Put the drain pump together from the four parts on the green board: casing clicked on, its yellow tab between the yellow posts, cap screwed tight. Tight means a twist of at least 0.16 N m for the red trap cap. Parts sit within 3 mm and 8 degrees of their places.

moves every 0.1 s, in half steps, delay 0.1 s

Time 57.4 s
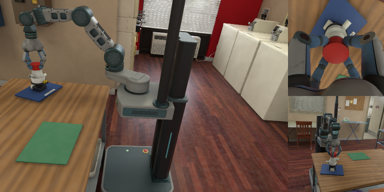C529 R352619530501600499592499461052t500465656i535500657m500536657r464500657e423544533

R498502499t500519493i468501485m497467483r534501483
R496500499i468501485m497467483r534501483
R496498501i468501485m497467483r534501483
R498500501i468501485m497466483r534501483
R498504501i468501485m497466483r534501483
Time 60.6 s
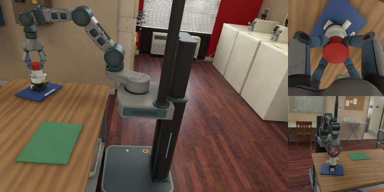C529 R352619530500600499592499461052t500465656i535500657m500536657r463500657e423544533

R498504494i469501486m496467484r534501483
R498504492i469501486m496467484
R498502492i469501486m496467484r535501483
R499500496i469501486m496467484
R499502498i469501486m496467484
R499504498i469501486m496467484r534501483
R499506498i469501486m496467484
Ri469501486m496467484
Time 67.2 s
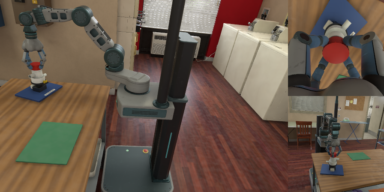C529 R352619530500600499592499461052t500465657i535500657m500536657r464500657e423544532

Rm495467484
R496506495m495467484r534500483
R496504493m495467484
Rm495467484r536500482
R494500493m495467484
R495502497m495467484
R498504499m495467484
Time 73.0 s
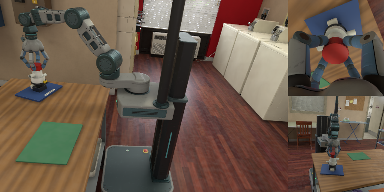C529 R352620531500600498599500515055t500463657i535500657m500538657r460500657e421544516

R497504505500452500500
R498502501501408502500m500501500
R500500500499388502500
R500498500499382502500
R500498500499382502500
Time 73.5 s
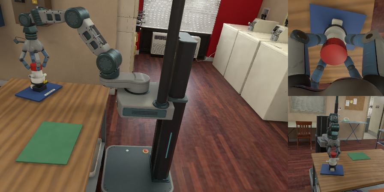C529 R352621531501600498571501571063t500459657i540500657m500541657r457500657e421544517

R500500500499382502500
R500500500500382500500
R501500502501382502500r502500500
R500500500499382502500
R500500500499382502500t500502500
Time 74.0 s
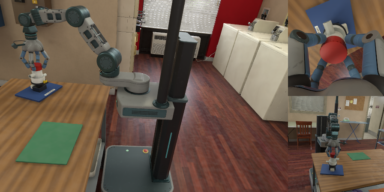C529 R352621531501600499461502592064t500458657i540500657m500540657r459500657e421542521

R501500502498384501500
R501500502498384501500
R500500500499382502500t500502500
R500500500499382502500
R500500500501382502500
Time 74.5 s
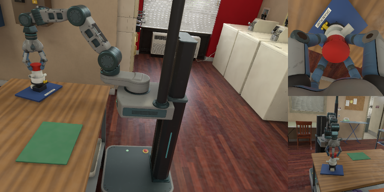C529 R352621531501600498402501520062t500459657i541500657m500540657r459500657e421542524

R501500502501382502500
R501500502499382502500t500499500i498500500
R501500502498382501500t500499500i497500500
R500500500499384502500
R500500500499384502500i496500499
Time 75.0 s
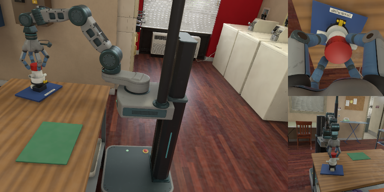C529 R352621531501600498436499423062t500459657i542500658m500540657r459500657e422542527

R500500500501382502500i496500499
R500500500501382502500i496500499
R500500500499382502500m500498499
R501500502499382502500
R501500502499382502500
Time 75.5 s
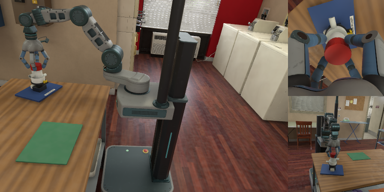C529 R352621531501600498547498412064t500459657i538500657m500542657r459500657e422543531

R500500500499390502500t500504500i495500500m500501500r504500500
R501500502501432502500i496500501m500501501r504500501
R501500502500476500500t500504501
Rt500504500i496500500m500501500r499500500
R500500500t500505500i501500500
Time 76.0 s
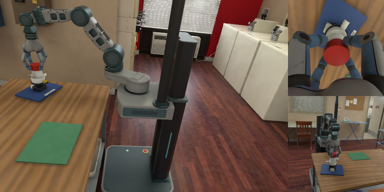C529 R352621531501600498584498447061t500463658i535500658m500543657r460500658e422544532

Rt500505500
Rt500505500
Rt500502500
R500500500500526500500t500508497i486500495m500487497r514500496
R502500499502570499500t500516493i473500489m500474492r526500490
R502500499501602498500t500521490i467500484m500467487r534500486
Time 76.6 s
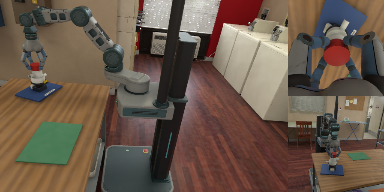C529 R351621531501600498580498441055t500469657i534500657m500543657r460500657e422544532

R499500498501612498500r532500486
R498500499502614499500
R495500497502616499500i468500484
R493500498502616499500
R491500498502614499500
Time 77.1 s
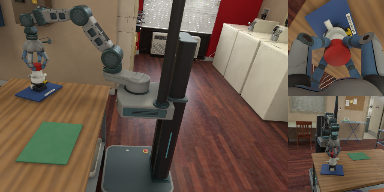C529 R353621531501600498494498400051t500470656i533500657m500541657r463500656e422542529

R494502500501614498500
R494502502500616500500
R494504502502616499500
R494504502502616499500
R495504504502614499500
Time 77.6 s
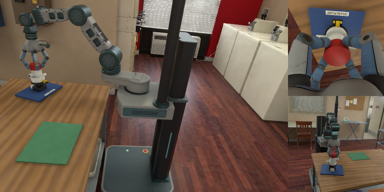C529 R352621531502600498411501455051t500470656i533500657m500541657r463500657e421542525

R495504506502614499500
R495504506502616499500
R495504506502616499500
R495506506502616499500
R497506503504616499500
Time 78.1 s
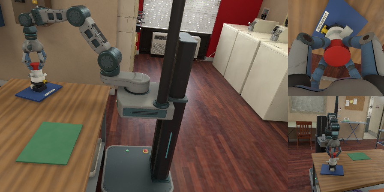C529 R352621531501600497422503563051t500470656i533500657m500541657r462500657e421542522

R501504502504616499500
R500504500501614498500
R500504500501614498500
R500506500501614498500
R502506499501614498500
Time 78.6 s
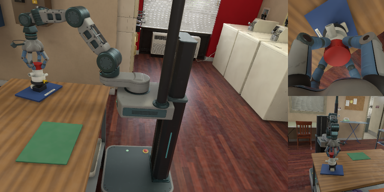C529 R351621531501600498506502600051t500470656i533500657m500541657r463500657e421543519

R502506499501616498500
R501506498501616498500
R501506496501614498500
R501506496501596498500t500510497i483500494m500483495r516500495
R501506496500568500500t500501500i501500500m500501500r501500500
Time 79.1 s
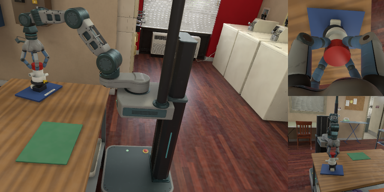C529 R352621532501600498593500537051t500470656i533500657m500541657r463500657e420545516

R499506498500538500500t500498500i502500500m500502500r498500500
Rt500496500i504500500m500504500r496500500
R499506498500476500500t500490500i506500500m500506500r493500500
R499502498500430500500t500489500i507500500m500507500r494500500
R500498500499398502500t500492500i506500500m500503500r499500500
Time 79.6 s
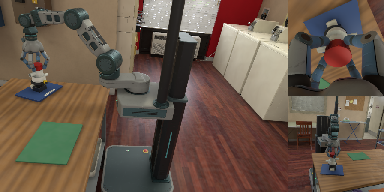C529 R351622531501600498598500519061t500465657i538500657m500545657r458500657e420545516

R500500500499388502500i503500500m500497500
R502500501499386502500m500494501
R500498500499386502500t500500501
R500500500499388502500
R500500500500388500500i499500500
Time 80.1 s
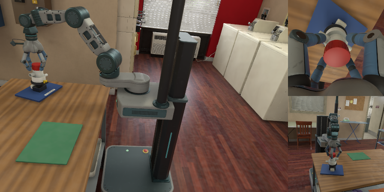C529 R352622531500600498528502596068t500457657i543500657m500544657r457500657e421543519

R500500500500388500500r500500501
R500500500499388502500
R501500502499412502500t500506500i496500500m500495500r504500500
R500500500500456500500i496500500r505500500
R499500498500512500500t500506500i496500500m500495500r501500500
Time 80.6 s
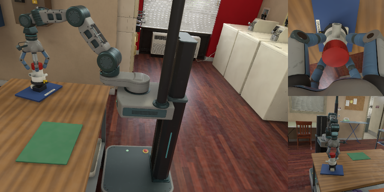C529 R352622531501600498446502584065t500458658i542500657m500542658r457500658e421542521

R500500500499560498500t500506500i496500500m500495500
R501500502499586498500t500506500i496500500m500495500
R500500500501590498500t500501500i496500501m500499500
R500500500502582499500i496500500
R500500500502570499500t500506498i495500499m500492498r506500499
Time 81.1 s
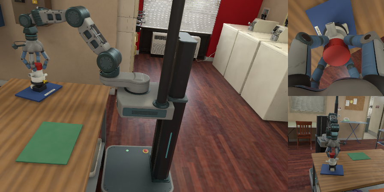C529 R352622531501600498490502599055t500465658i536500657m500539659r458500658e421543520

R500500500500556500500t500516494i484500493m500478492r519500494
R500502500500544500500t500522491i473500487m500467486r531500488
R499500498500538500500t500524490i470500485m500463483r534500485
R499500498500536500500t500523490
R499500498500534500500t500522490
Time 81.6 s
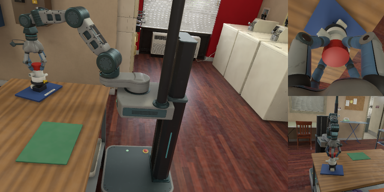C529 R352622531501600498542501591051t500468657i532500656m500538658r461500657e421543518

R501500502500534500500m500463482
R500500500500536500500
R500500500500536500500
R500500500500534500500
R500498500500534500500
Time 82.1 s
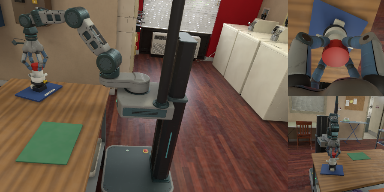C529 R352622531501600498569501572051t500468657i531500656m500538658r461500657e421544517

R500498500499536498500
R500500500499536498500i472501487m500464483r534501485
R500500500500536500500
R500500500502536499500
R501498502502536499500
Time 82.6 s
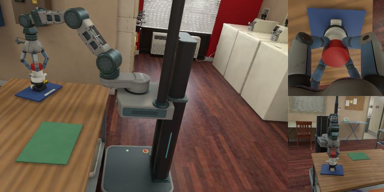C529 R352622531501600498589500546051t500468657i531500656m500538658r461500657e420544517

R500500500500534500500
R500500500500534500500i473501487r534501485
R500500500500536500500i473501487r534501485
R500498500500528500500i473501487m499464483r534501485
R500498500500514500500i473501487m499464483r534501485
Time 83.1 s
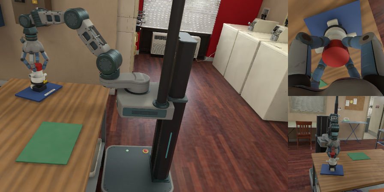C529 R352622531501600498598499519051t500468657i531500656m500538658r461500657e420545516

Ri473502487m499464483r534502485
Ri473502487m499464483r534502485
Ri473502487m499464483r534502485
R500498500500502500500t500516494i479501491m499472489r526501490
R500500500500516500500t500506498i493501497m500490497r509501497
R500500500502526499500t500499500i501500500m500501500r499500500
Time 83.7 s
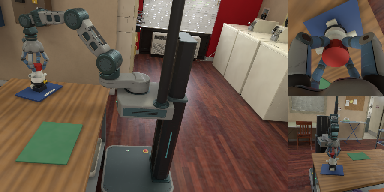C529 R352622531501600498599499512051t500468657i532500656m500538658r461500657e420545516

R500498500502520499500t500497500i503500500m500503500r497500500
R500498500500498500500t500495500i505500500m500505500r495500500
R501500502499452502500t500491500i509500501m500506500r494500500
R500500500499408502500m500503500r496500500
R500500500499386502500t500496500m500500499r501500500
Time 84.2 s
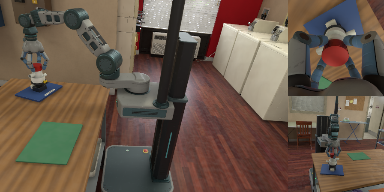C529 R352622531501600498597500523066t500460657i539500657m500544658r454500657e420544517

R500500500499380502500r503500500
R501500502499380502500
R500500500501380502500m500499500r502500500
R499500498501380502500
R500500500498380501500
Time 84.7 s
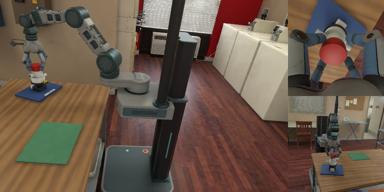C529 R352622531501600499525501597067t500457657i542500657m500543657r457500657e421543519

R501500502498380501500
R500500500499380502500
R499500498499382502500
R500500500499390502500t500499500i495500500m500495500r505500500
R501500502500430500500t500499500
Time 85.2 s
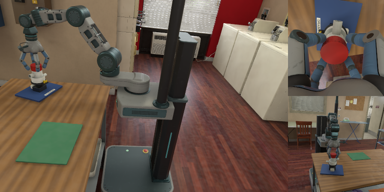C529 R352622531501600498426502567066t500457657i542500657m500543657r457500657e421542522

Ri495500500m500495500
Ri501500500m500495500r504500500
Ri501500500m500495500r504500500
Rm500495500r504500500
Rm500495500r504500500
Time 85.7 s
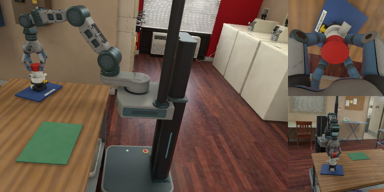C529 R352622531501600499414502551059t500456657i540500658m500535657r464500657e421542522

Rm500495500r504500500
Rm500499500r499500500
R500500500500516500500t500506499i489500497m500491497r509500497
R500500500500536500500t500515496i476500492m500479491r522500491
R500500500500548500500t500522492i466500485m500468483r533500484
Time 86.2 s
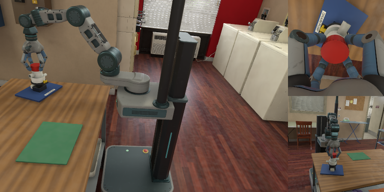C529 R352622531501600499421502561053t500459657i538500657m500531657r466500657e421542522

R500498500500552500500i467500485
R499498498500554500500
R499498498500554500500
R499498498500544500500
R499500498500530500500
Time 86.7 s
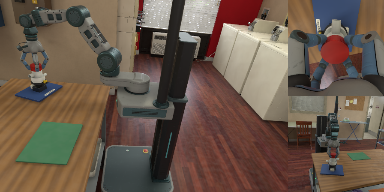C529 R352622531501600499452502588051t500459656i538500657m500530657r467500657e421542521

R499500498500488500500
R499500498
Ri469500486m500472485
hold
hold
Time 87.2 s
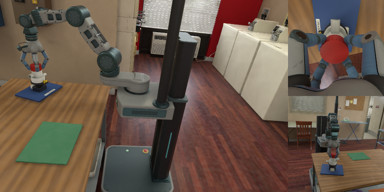C529 R352622531501600499450502586052t500458656i537500657m500529656r467500657e421542521

Rt500511497i483500494m500485494r517500494
Rt500499500i499500500m500499500r501500500
Rt500498500i502500500m500502500r498500500
Rt500496500i504500500m500504500r496500500
Rt500493500i508500500m500514500r488500500
Rt500492501i508500500m500517500r486500500
Rt500498501m500513500r490500500
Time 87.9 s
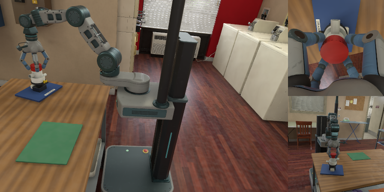C529 R352622531501600499450502587067t500452657i543500657m500538657r459500657e421542521

Rt500503500m500506500r496500500
R501502498t500504500
R504506493502504501500t500502500
R503514491
R502524493502504501500
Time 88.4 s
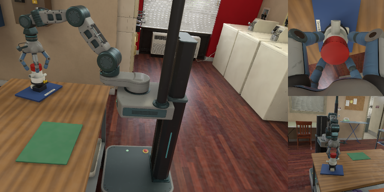C529 R352623530500600499451501587075t500453657i547500657m500547657r452500657e421542519

R500532500
R501534502
R500526500t500505500i496500500m500496500r505500500
R500516500
Rt500505500i496500500r505500500
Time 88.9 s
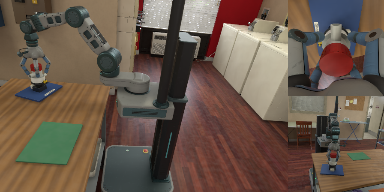C529 R352630530500600500452500588074t500454657i547500657m500546657r453500657e420543519

R501502502t500505500i496500500m500496500r505500500
Rt500505500i496500500r505500500
Rt500505500i496500500m500496500r505500500
Rt500505500i496500500m500496500r505500500
Rt500505500i496500500r505500500
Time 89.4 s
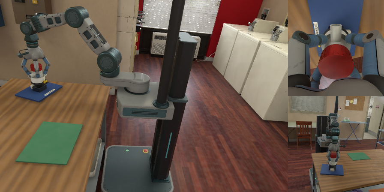C529 R352631530500600500452500588059t500462657i541500657m500541657r461500657e420543519

Rt500505500i496500500m500497500r505500500
Rt500499500i496500500m500497501r505500500
Ri496500501m500497501r499500500
Rt500509497i490500497m500490497r511500496
R500502500t500522491i471500487m500472487r530500486
R500506500t500532484i457500474m500458475r545500473
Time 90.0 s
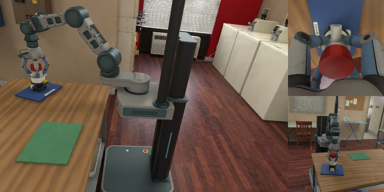C529 R352631530500600500452500588050t500466657i535500657m500535657r466500657e420543519

R500510500t500532483i455500472m500455473r546500471
R500514500t500531484
R500520500r545500472
R498526501m500456474
R498530501i456500473
